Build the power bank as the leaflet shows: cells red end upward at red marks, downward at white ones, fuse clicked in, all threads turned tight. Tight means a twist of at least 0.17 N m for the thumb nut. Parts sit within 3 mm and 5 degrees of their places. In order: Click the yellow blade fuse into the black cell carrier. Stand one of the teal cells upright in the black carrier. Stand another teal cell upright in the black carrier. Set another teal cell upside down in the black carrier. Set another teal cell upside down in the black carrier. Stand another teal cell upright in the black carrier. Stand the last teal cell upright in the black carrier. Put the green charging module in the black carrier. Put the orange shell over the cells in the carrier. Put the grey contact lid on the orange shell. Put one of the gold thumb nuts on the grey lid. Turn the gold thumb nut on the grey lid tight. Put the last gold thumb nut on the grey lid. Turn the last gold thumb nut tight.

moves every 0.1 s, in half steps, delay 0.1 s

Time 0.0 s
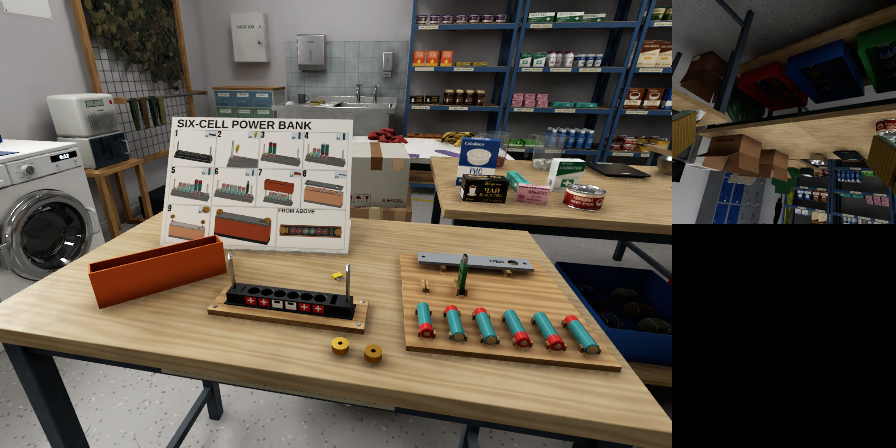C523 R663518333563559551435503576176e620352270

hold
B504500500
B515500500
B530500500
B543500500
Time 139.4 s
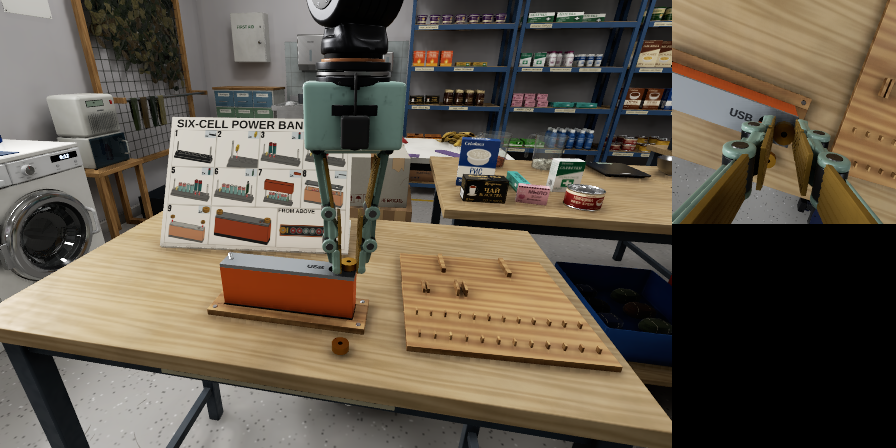C523 R506562365500600500600500495022e550388302

R500500500500578500500
R500500500500578500500
R500500500500578500500
R500500500500578500500
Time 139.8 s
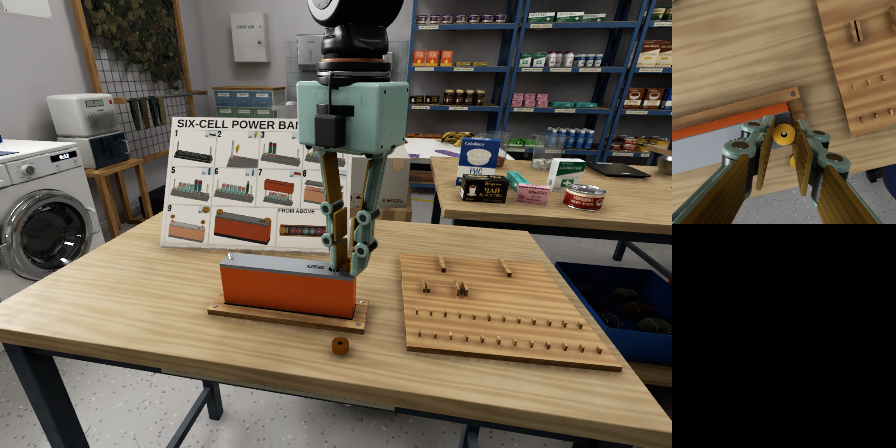C523 R506562365500600500579500439022e550388302

R500500500500578500500
R500500500500578500500
R500500500500578500500
R500500500500578500500
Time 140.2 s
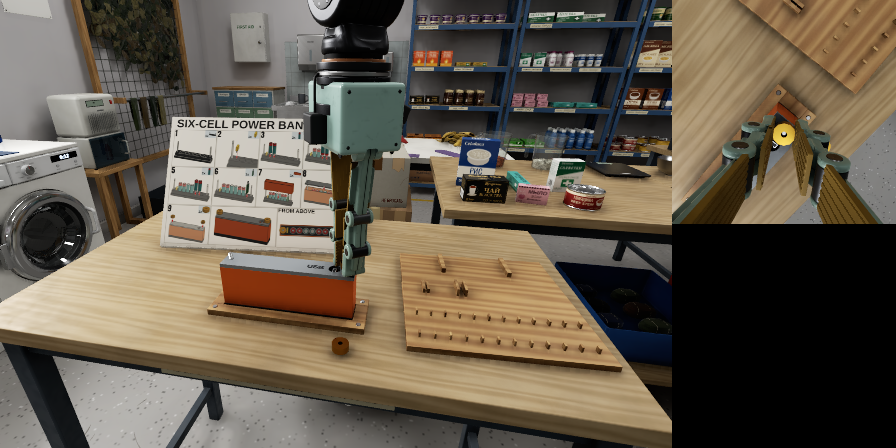C523 R506562365500600500530500405022e550388302

R500500500500578500500
R500500500500578500500
R500500500500578500500
R500500500500578500500
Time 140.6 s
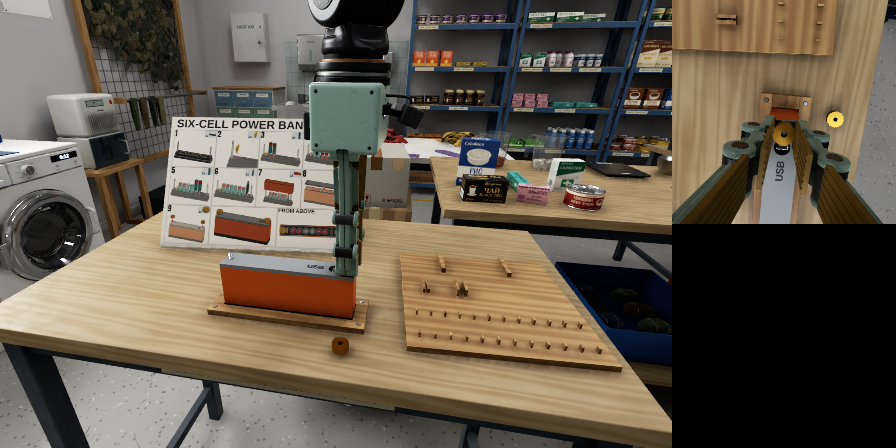C523 R506562365500600500463500407022e550388302

R500500500500578500500
R500500500500554500500
R500500500500520500500
R500500500500504500500
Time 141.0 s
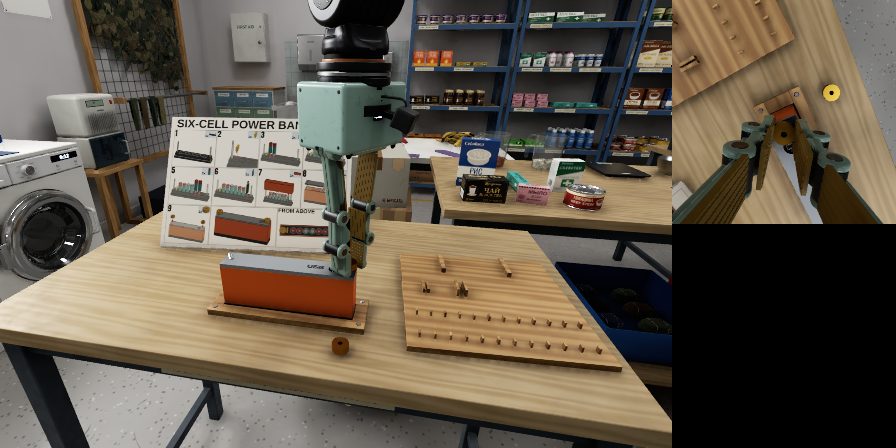C523 R506562365500600500430500428022e550388302

hold
R500500500500500500510
R500500500500500500509
hold
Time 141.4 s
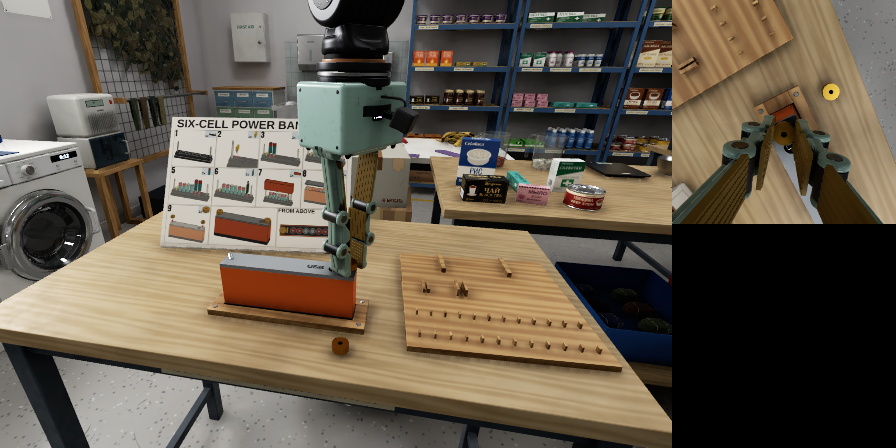C523 R506562365500600500430500429023e550388302

hold
R500498500500498500500
R500500500500474500500
R500500500500444500500
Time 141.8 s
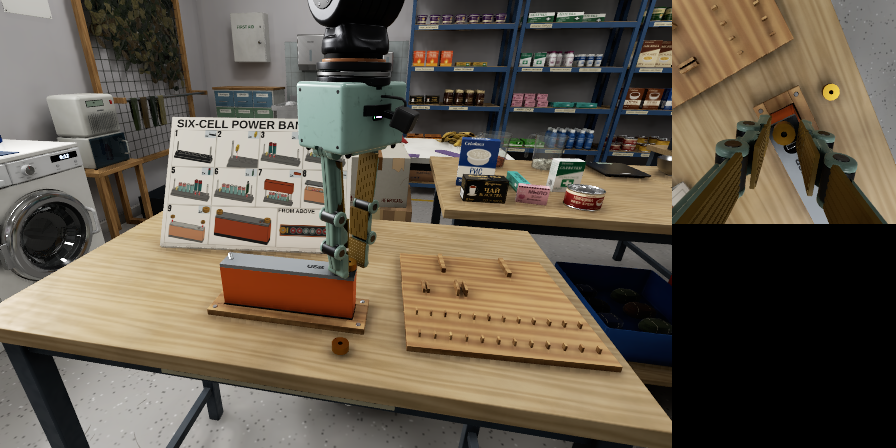C523 R506562365500600500436500423031e550388302

R500500500500426500500
R500500500500422500500
R500500500500422500500
R501500502500422500500
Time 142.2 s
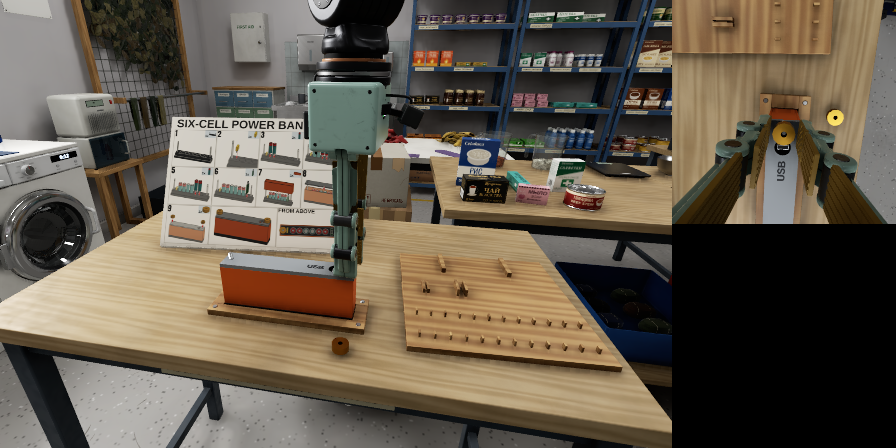C523 R506562365500600500489500401031e550388302

R500500500500422500500
R500500500500422500500
R500500500500422500500
R500500500500422500500
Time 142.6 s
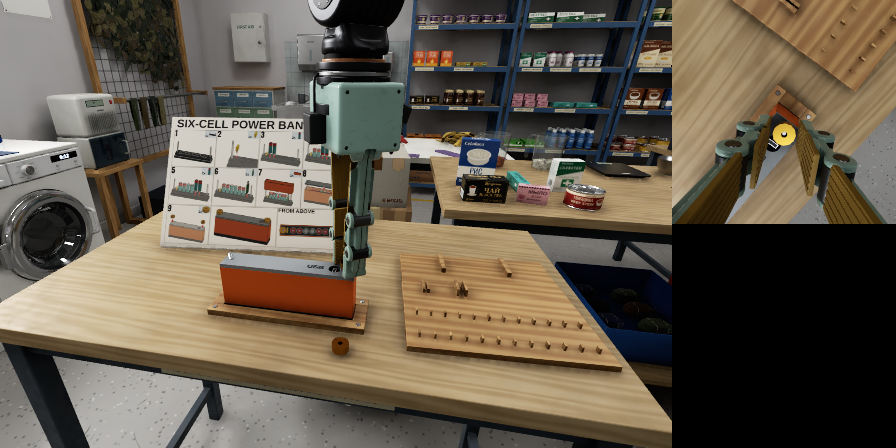C523 R506562365500600500541500409031e550388302

R500500500500424500500
R500500500500424500500
R500500500500422500500
R500500500500422500500
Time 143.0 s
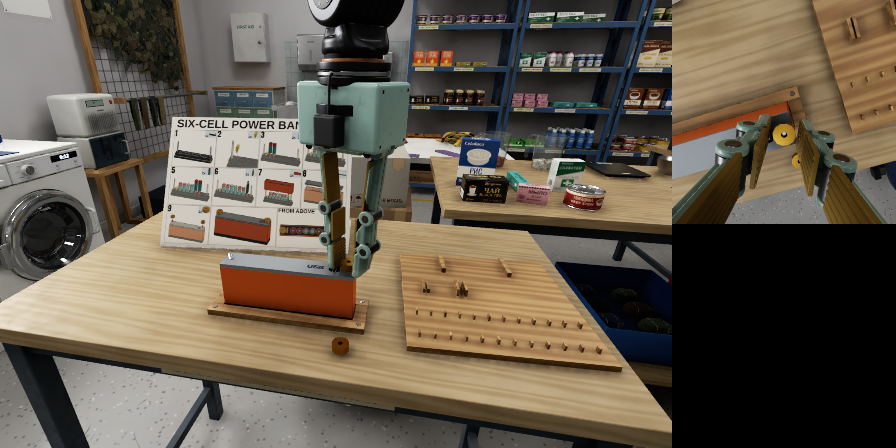C523 R506562365500600500589500455031e550388302

R500500500500420500500
R500500500500418500500
R500500500499420498500
R500500500499420498500
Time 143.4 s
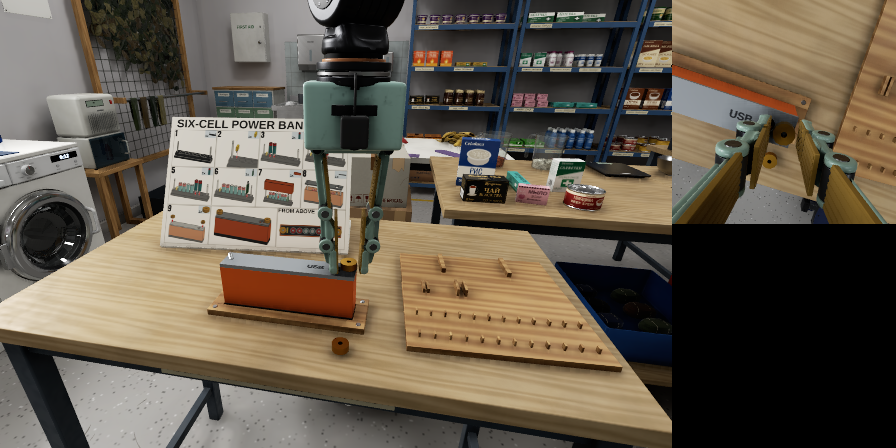C523 R506562365500600500600500508031e550388302

R500500500500418500500
R500500500500420500500
R500500500500420500500
R500500500500420500500
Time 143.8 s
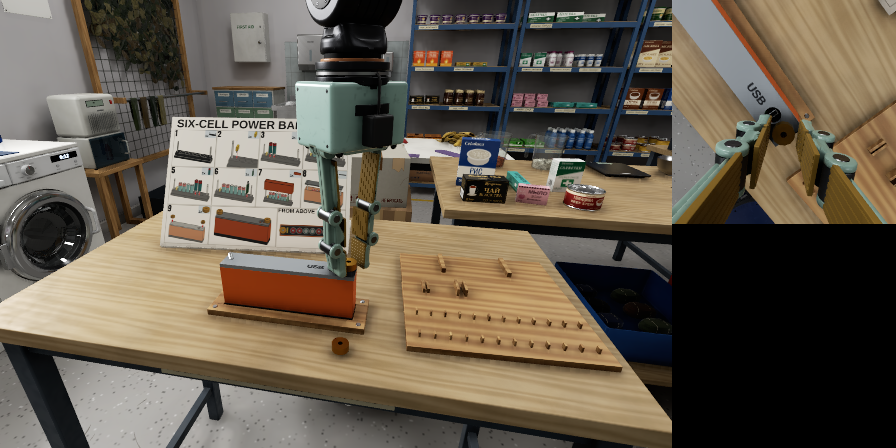C523 R506562365501600500576500565031e549388302

R502500499500422500500
R500500500500422500500
R500500500500422500500
R500500500500422500500
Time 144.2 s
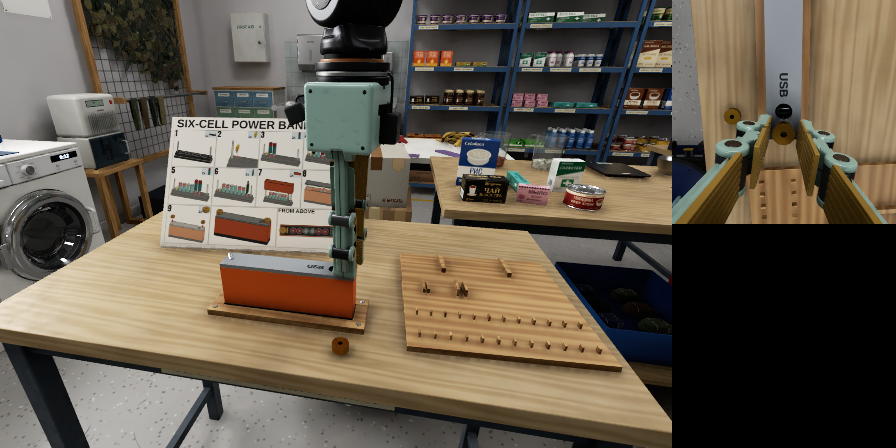C523 R506562365500600500525500597031e549388302

R500500500500422500500
R500500500500424500500
R500500500500424500500
R500500500500422500500
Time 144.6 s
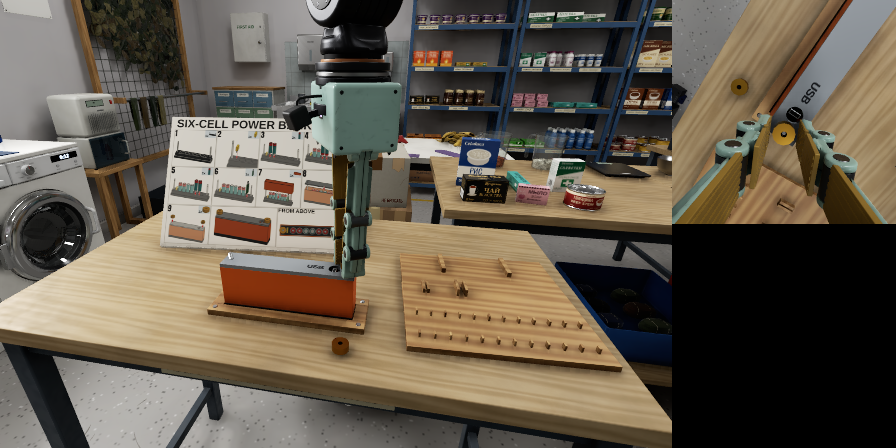C523 R506562365500600500459500591031e549388301

R500500500500422500500
R500500500500422500500
R500500500500422500500
R501500502500422500500
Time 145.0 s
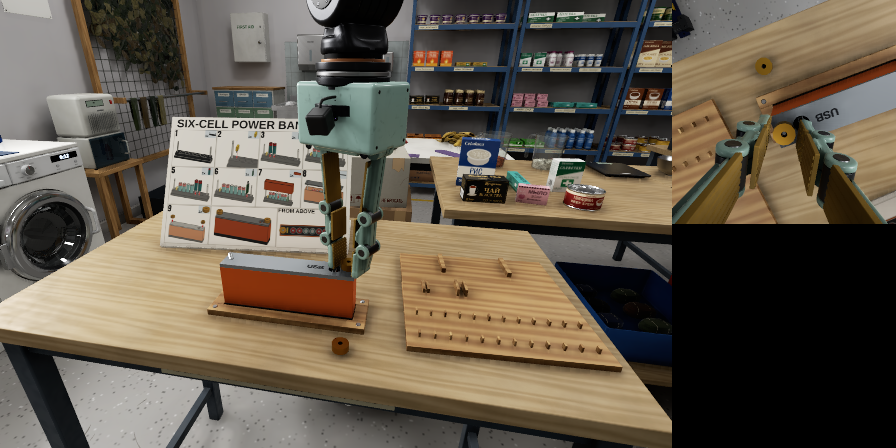C523 R506562365500600500418500557031e549388301

R500500500500422500500
R500500500500424500500
R498500501500444500500
R500500500500476500500
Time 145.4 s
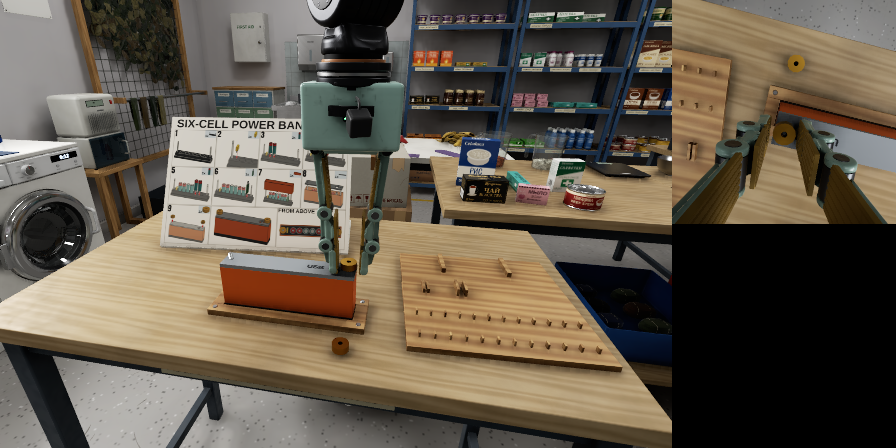C523 R506562365500600500400500503031e550388301

R500500500
hold
R500500500500500500484
R500500500
hold
